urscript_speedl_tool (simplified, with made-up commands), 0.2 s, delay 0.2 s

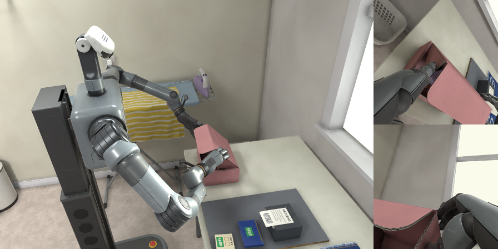R 106 861 1070, 36 57 74, 71 -68 18, 34, tips 16 24 123, 26 75 125, 6 74 124, -15 69 121. L -9 839 1254, 15 16 -98, -62 -75 -22, 28, tips 59 -103 74, 33 -141 98, 6 -153 101, -22 -142 100. Base. Camera 1034, -3 53 85, 100 5 0

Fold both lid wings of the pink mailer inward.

right: speedl(in_tool([-0.001, -0.001, 0.000, -0.02, 0.01, -0.02]), a=5)
right: rq_move(166)
right: set_thumb([0.000, 0.000, 0.000])
right: set_index([0.000, 0.000, 0.000])
right: set_middle([0.000, 0.000, 0.000])
right: set_ring([0.000, 0.000, 0.000])
left: speedl(in_tool([0.000, 0.000, 0.000, -0.01, 0.01, -0.02]), a=5)
left: rq_move(184)
left: set_thumb([0.000, 0.000, 0.000])
left: set_index([0.000, -0.003, -0.005])
left: set_middle([0.000, 0.000, 0.000])
left: set_ring([0.000, 0.000, 0.000])
set_base([0.000, 0.000, 0.00])
